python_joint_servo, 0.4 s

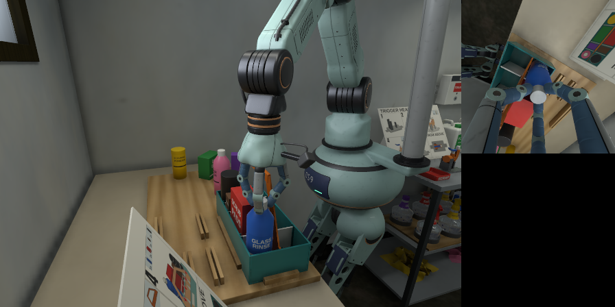R joints -35 31 94 -4 50 38, 428 306 189, 0 0 -100, 100 -1 0, 21, tips 0 -19 146, 16 9 146, -16 9 146. Torso joints 303. Base. Camera 616 726 455, -27 -90 -33, -96 29 0
arm.servo_j([-0.616, 0.541, 1.642, -0.075, 0.879, 0.670])
arm.gripper.move(0.021)
arm.move_thumb(0.000, -0.019, 0.146)
arm.move_index(0.016, 0.009, 0.146)
arm.move_middle(-0.016, 0.009, 0.146)
torso.move(0.303)
base.move(0.000, 0.000, 0.000)

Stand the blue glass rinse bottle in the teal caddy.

arm.servo_j([-0.617, 0.539, 1.644, -0.075, 0.880, 0.672])
arm.gripper.move(0.037)
arm.move_thumb(0.000, -0.026, 0.146)
arm.move_index(0.023, 0.013, 0.147)
arm.move_middle(-0.023, 0.014, 0.146)
